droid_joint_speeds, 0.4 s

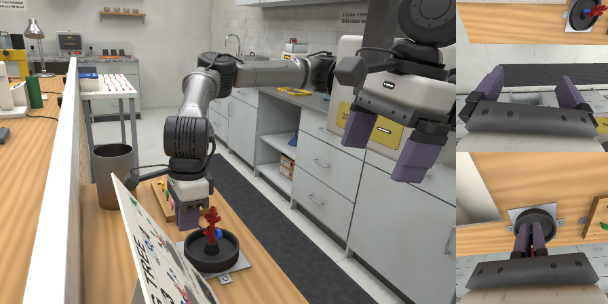R joints 92 3 -104 69 -84 78 65, 578 58 949, 1 0 -100, 2 -100 0, 8. L joints 101 68 -74 129 -76 100 54, 388 296 1159, 16 -6 -99, -16 -99 4, 94. Torso joints 322. Camera 728 566 1306, -39 -85 -37, -92 40 4

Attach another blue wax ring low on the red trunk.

[-0.01, -0.02, 0.00, -0.02, 0.01, 0.00, 0.03, 0.94, 0.00, 0.00, 0.00, 0.00, 0.00, 0.00, 0.00, 0.00, 0.000]
